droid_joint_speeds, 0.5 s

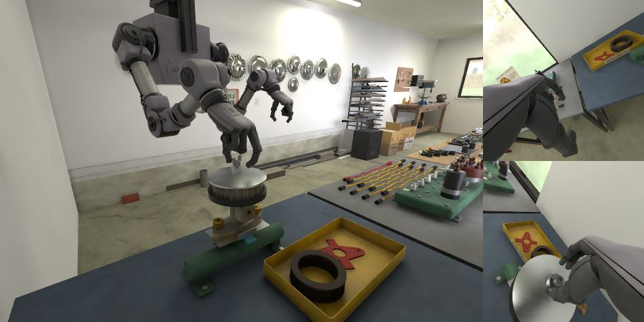R joints 30 2 94 8 -87 -8, 616 -264 303, 0 0 -100, 98 17 0, 46, tips 15 16 124, 23 77 125, 5 77 125, -11 40 66, -27 38 59. L joints 3 0 138 0 -105 0, 410 270 327, 0 0 -100, -100 0 0, 40, tips 15 -9 117, 24 -84 118, 5 -44 74, -11 -40 66, -27 -38 59. Torso joints 668. Base. Camera 972 -667 466, -63 72 -30, 76 65 -1

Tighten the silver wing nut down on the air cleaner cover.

[0.18, -0.10, -0.32, -0.14, 0.14, 0.05, 0.52, 0.000, 0.000, 0.000, 0.000, 0.000, 0.000, 0.000, 0.000, 0.000, 0.000, 0.000, 0.000, 0.000, 0.000, 0.000, 0.00, 0.00, 0.00, 0.00, 0.00, 0.00, 0.58, 0.000, 0.000, 0.000, 0.000, 0.000, 0.000, 0.000, 0.000, 0.000, 0.000, 0.000, 0.000, 0.000, 0.000, 0.000, 0.000, 0.000, 0.000, 0.000]
